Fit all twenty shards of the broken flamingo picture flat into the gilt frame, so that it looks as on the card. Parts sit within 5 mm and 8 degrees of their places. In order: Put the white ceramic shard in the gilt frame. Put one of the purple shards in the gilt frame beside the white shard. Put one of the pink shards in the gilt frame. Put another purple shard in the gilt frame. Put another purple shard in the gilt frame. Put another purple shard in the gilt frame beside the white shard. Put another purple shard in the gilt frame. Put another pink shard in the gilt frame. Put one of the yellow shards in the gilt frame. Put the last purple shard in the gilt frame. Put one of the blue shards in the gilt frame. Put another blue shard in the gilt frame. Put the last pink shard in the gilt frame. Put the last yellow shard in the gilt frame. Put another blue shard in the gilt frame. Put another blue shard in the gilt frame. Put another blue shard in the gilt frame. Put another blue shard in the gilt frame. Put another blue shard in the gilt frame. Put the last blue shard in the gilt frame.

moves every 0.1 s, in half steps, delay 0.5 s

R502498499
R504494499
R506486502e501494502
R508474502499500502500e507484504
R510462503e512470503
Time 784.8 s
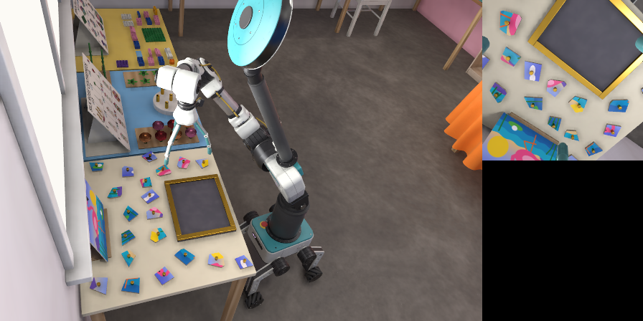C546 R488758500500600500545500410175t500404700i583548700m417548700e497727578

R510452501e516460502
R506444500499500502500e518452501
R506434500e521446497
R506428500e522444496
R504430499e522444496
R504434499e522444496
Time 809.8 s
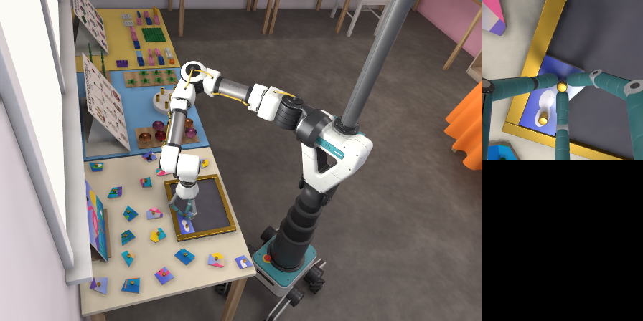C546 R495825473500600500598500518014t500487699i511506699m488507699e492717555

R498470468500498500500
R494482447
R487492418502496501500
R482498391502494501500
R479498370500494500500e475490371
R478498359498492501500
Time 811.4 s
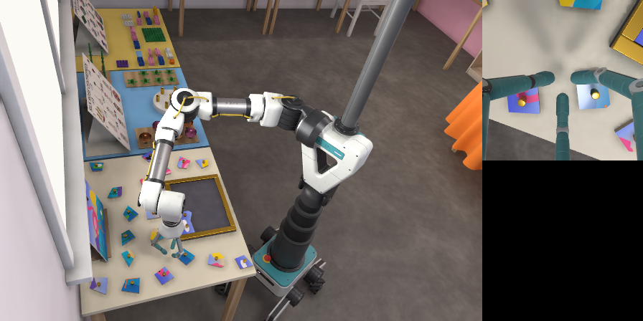C546 R486819424500600501597499526022t500483700i515509699m485508699e487716510

R501502496
hold
hold
hold
hold
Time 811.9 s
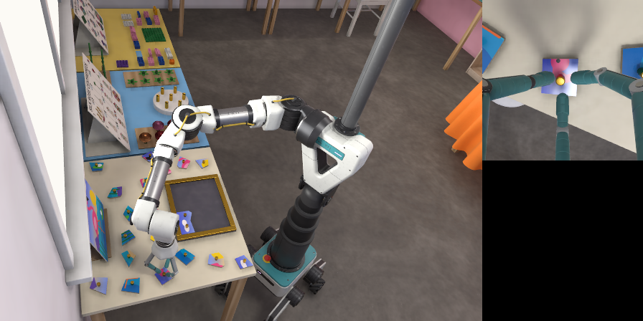C546 R483823409500600500596500528022t500483700i515509699m485508699e490720494

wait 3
R502498501
hold
hold
R502506501
R502514501
R502522501
R502520501t500503500i498499500m502499500
R502516501t500506500i496498500m504498500
hold
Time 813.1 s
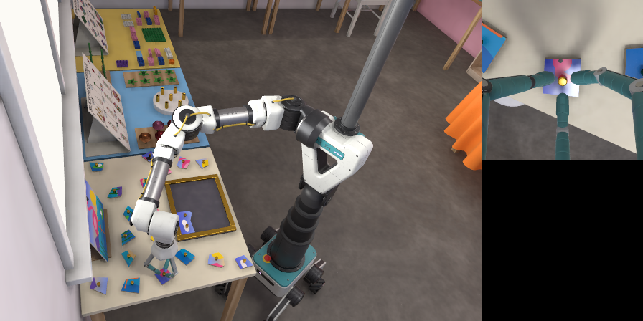C546 R483823409500600500596500528022t500483700i515509699m485508699e490721494

R504504501t500506500i496498500m504498500
Rt500506500i496498500m504497500
Rt500506500i496498500m500499500
Rt500500499i500499500
Rt500505498i495497498m506496498
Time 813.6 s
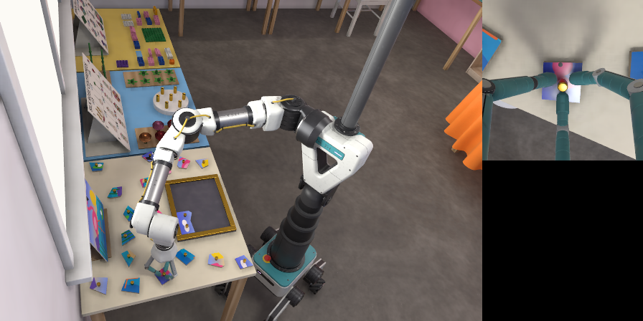C546 R482827409500600500596500528015t500487700i512507699m488507699e491723493

Rt500508496i491494496m512493495
Rt500507497i493496497m510495496
R502494499t500507498m509495497
R502480499
R502464501m508495497
R504450509500502500500e495472509
R504446522500504500500
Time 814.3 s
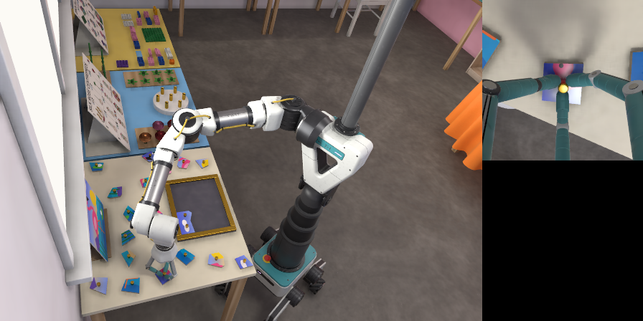C546 R483828409500600500596500528008t500491699i509506699m490506699e491723493

R507450550500508500500
R510460579500512500500
R512474615502518501500
R515486643502522501500
R516494662502526499500
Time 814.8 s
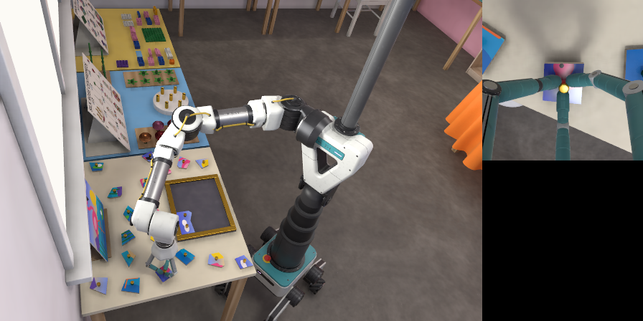C546 R483824409500600500596500528008t500492700i509506699m490506700e490721494

R517496668501526498500
R518496671501526498500i491496497m510494496
R518496671501526498500t500507497i490495496m511494495e521498667
R521496669502526499500
R520496665502526499500t500508497i490494496m512493495
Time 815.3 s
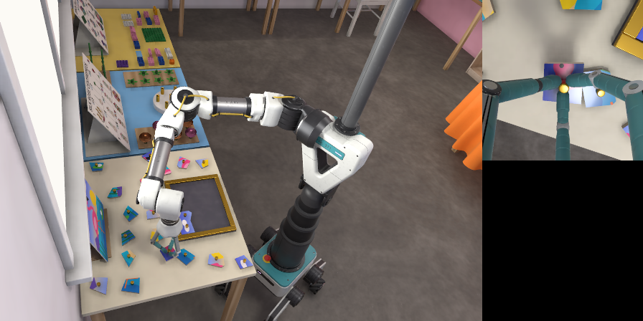C546 R484817430499600500598501517008t500492700i509506699m490506700e487715511

R519496644502522499500
R514498618502518501500m511494496
R512506580502512501500i489495496
R507514550502508501500
R506524524
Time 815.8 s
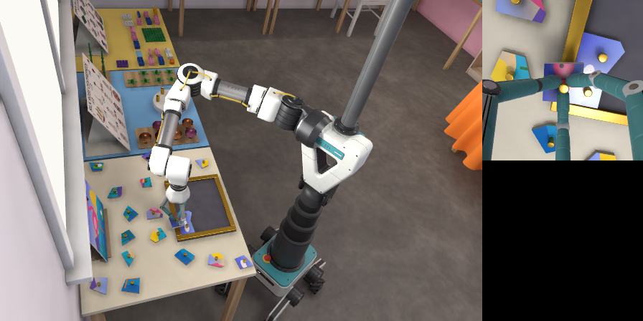C546 R488817464500600499600500499008t500492699i509506699m490506699e489714545

R503528511t500505499i493496497m508495497
R503522503
Rm509495497
R502502501
hold
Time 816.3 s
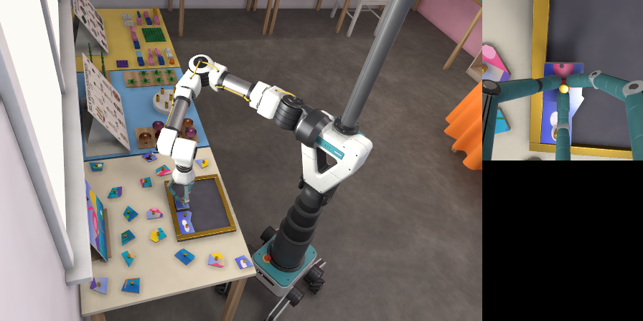C546 R490818485500600500599500488008t500492699i509506699m490506699e498718568

hold
hold
hold
R502498499
hold
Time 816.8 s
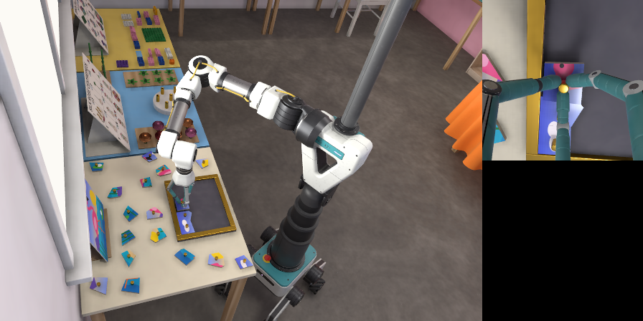C546 R490822485500600500599500488008t500492700i509506699m490506699e498719568

hold
R501498498
R500498500500502500500
R500502500
R502506501
R502512499
R502514499
R502512499
R501508498
hold
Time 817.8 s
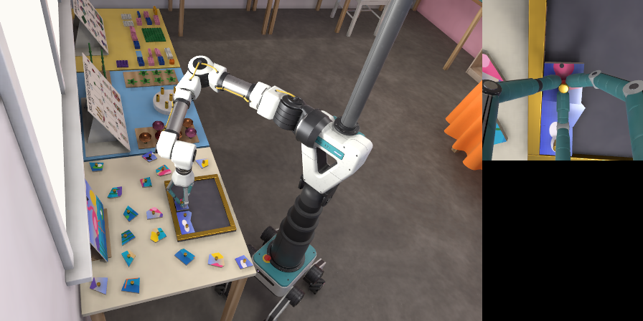C546 R490822485500600500599500487008t500492700i509506699m490506700e498719568

Rt500504499i494498498m507496498
Rt500501499i498499499m502499499
R502496499t500499500i501500500m499500500
Rt500499500i501500500m499501500
Rt500498500i501501500m498501500
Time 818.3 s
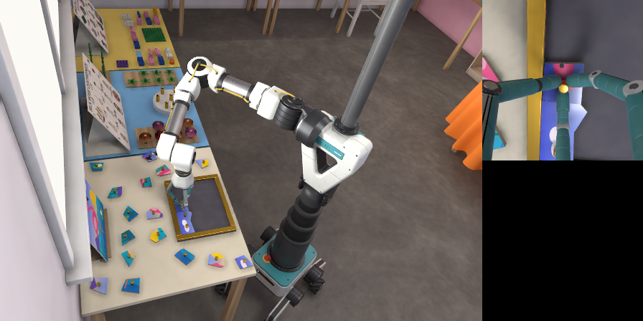C546 R490825485500600500599500487008t500492700i509506699m490506700e498719567

Rt500497500i502501500m498501500
R504496501t500497500i502501500m498501500
Rt500496500m499500500
Rm500499500
R502488501t500496500i502501500m498501500
R502472501m498501500
R501462504i502501500
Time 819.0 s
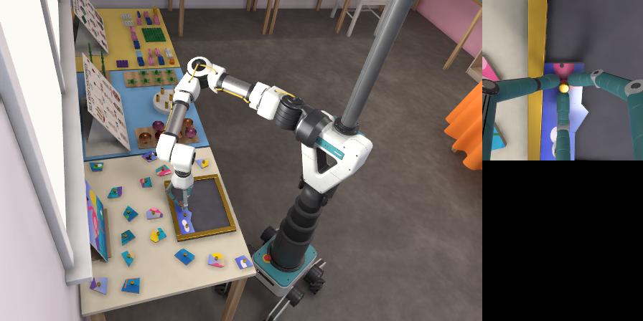C546 R489825485500600500599500487013t500490700i511507699m488508700e497719567

R497460510
R487470525
R473482545
R456492571
R441496596
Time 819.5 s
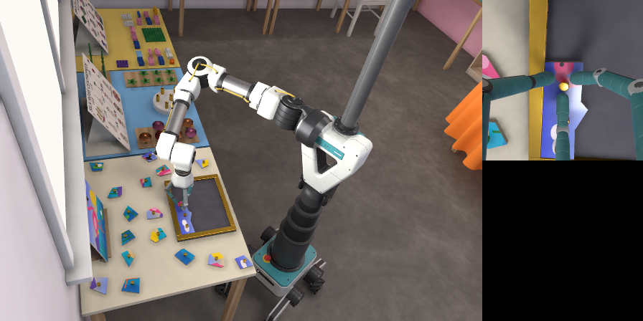C546 R489824485500600500599500487021t500483700i514508699m485509700e498719567

R429496616500498500500
R425496625
R424496627
R422498626
R422498626e552516547
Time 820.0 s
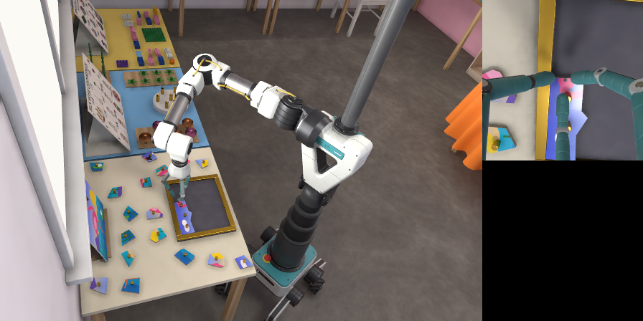C546 R484819493500600500599500487022t500483700i515509699m485509700e502720574

R422498626e545518541
R423496624e539518533
R424498627501498502500e525510521
R429502616e515506512
R440512600e509504506
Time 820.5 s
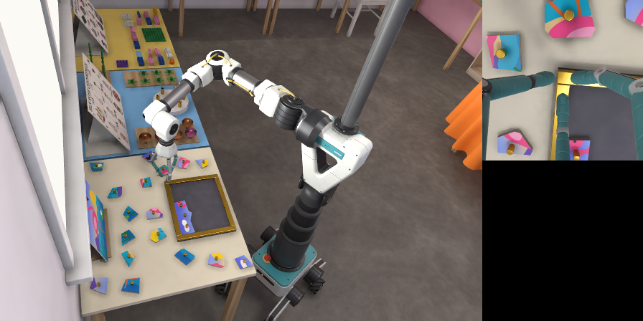C546 R469819518501600500599499488022t500483700i515509699m485509700e515723590

R455518573
R472522548
R486516527
R494508513
hold
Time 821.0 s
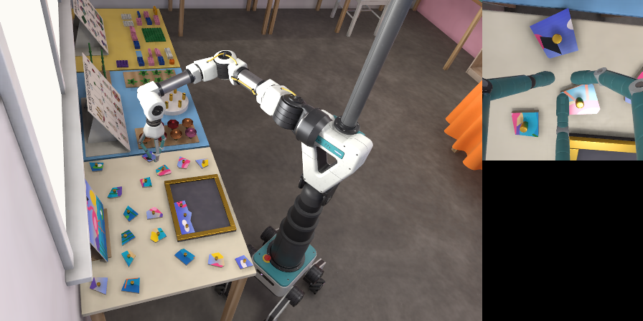C546 R453819543501600500599499489022t500483700i515509699m485509700e522726596

R502498501
hold
hold
hold
R504506499
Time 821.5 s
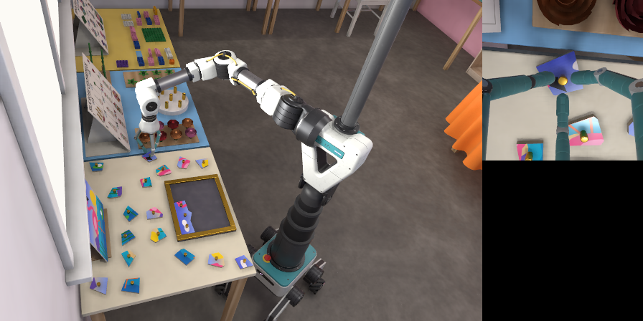C546 R448823552500600500599500489022t500483700i515509699m485509700e523726597

R504514499
R504520499
R504520499t500504500i498498500m503498500
R504514499t500506500i496497500m505497500
R502508499t500506500
Rt500506500i496498500m505497500
Rt500506500i496498500m505497500
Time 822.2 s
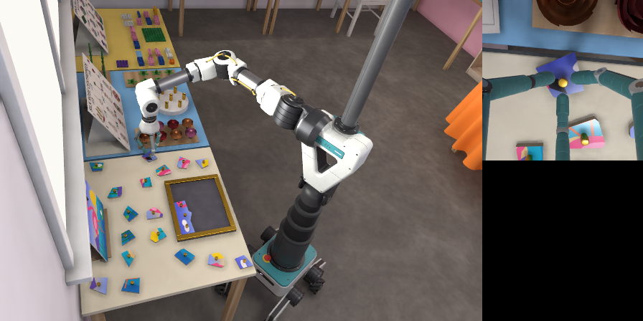C546 R448824552500600500599500489022t500483700i515509699m485509700e522726596

R504498501t500501500i496498500m501499500
Rt500504498i495497498m505497497
Rt500508496i490494496m510494495
Ri492495496
Rt500506498i493496497m508495497
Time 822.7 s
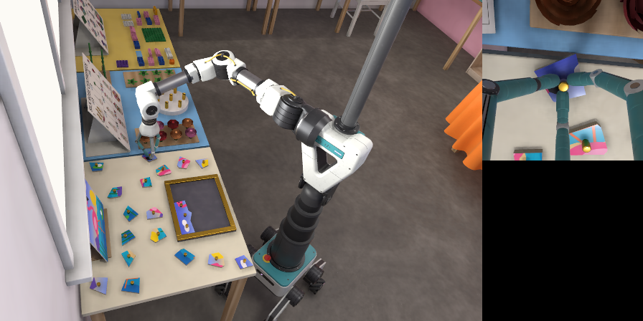C546 R448827552500600500599500489010t500490700i511506700m490506700e521725596

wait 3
R504480499
R506464500
R510450494500496500500
R515446483500490500500
R528450464500480500500e505504503
R544460444501470498500e502508501
R563472420500456500500
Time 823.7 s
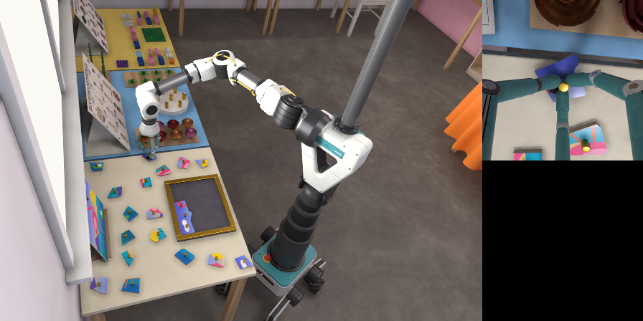C546 R448827552500600500599500489008t500491699i510506699m491505699e522726596

R577484399500444500500
R587492385500434500500
R591496379501432498500
R593496378499432498500
R593498378499432498500
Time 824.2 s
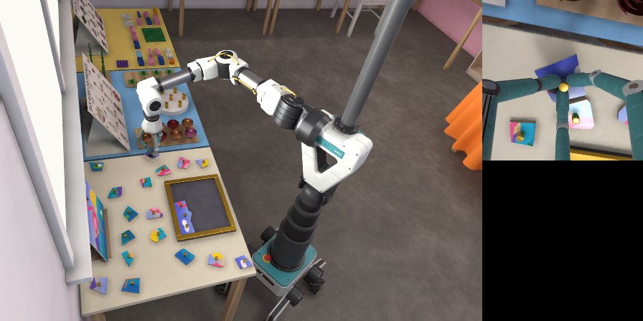C546 R452818546500600500600500501008t500491699i510506699m491505699e524726598

R593496380498432499500
R590498383498434499500
R580496397500442500500
R566500416501452498500
R547504442501468498500
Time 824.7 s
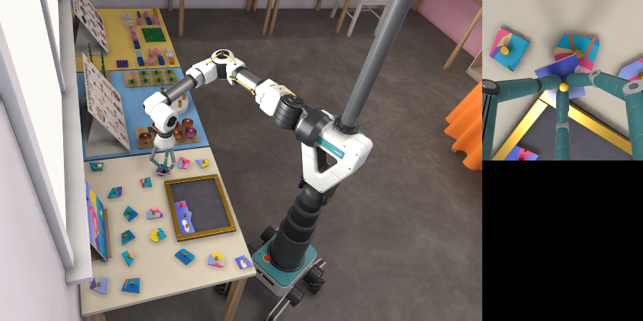C546 R467817525500600501592500540008t500491699i510506699m491505699e520724594

R530514465499480498500
R515522481498490499500
R508528492
R504522499
Ri492495497m509496497
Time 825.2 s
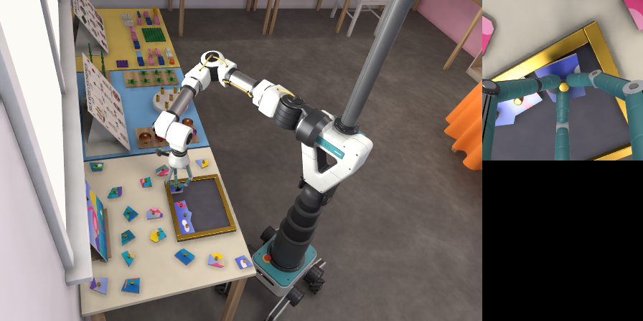C546 R485817501500600501564500577008t500491699i510506699m491505699e509721584

hold
hold
hold
hold
hold
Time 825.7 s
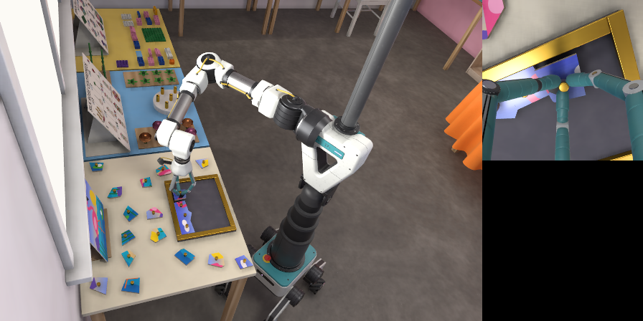C546 R487821497500600500558500581008t500491699i510506699m491505699e506721580

R501496498
hold
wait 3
R502498499m507495497
R501500498500502500500
R501504498
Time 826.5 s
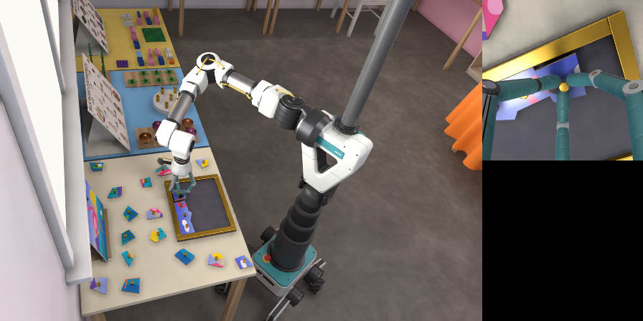C546 R487822497500600500558500581008t500491699i510506699m491506699e506721580

R502506499
R504510499
R504514499
R502512499
R499508498
hold
R501500498t500504499i494496498m506497498
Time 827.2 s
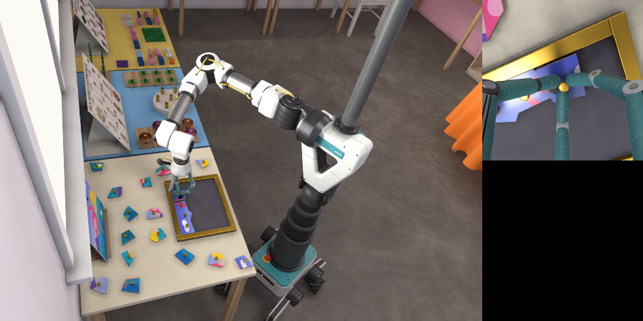C546 R487823497500600500559500581008t500491699i510506699m491505699e505721579

R502496501t500501499i498499499m502499499
Rt500499500i501500500m499500500
R502494501t500499500i501501500m499500500
Rt500498500i502501500m498501500
Rt500497500i502501500m498501500
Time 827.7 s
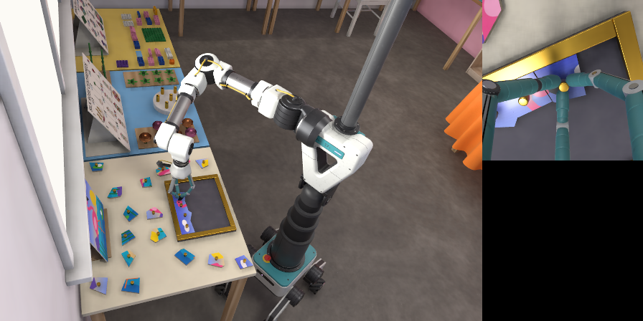C546 R486825497500600500559500581008t500491699i510506699m491505699e505721578

Ri502501500
Rt500498500i501500500
hold
R502490499t500496500i502501500m498501500
R502474499
R507462496m498501500
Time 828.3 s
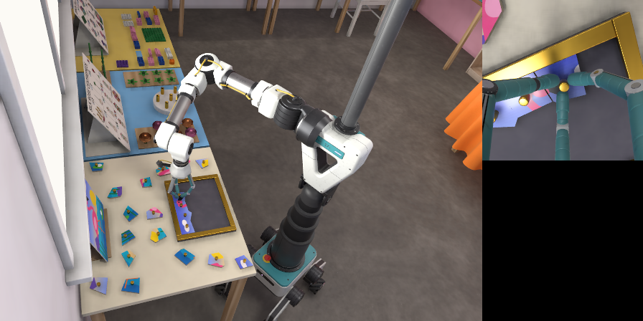C546 R486825497500600500559500581014t500488699i512507700m488507700e505721578

R513462491500496500500
R527472478500492500500
R544484460500486500500
R569492436500478500500
R591496415500470500500
R608496399500464500500
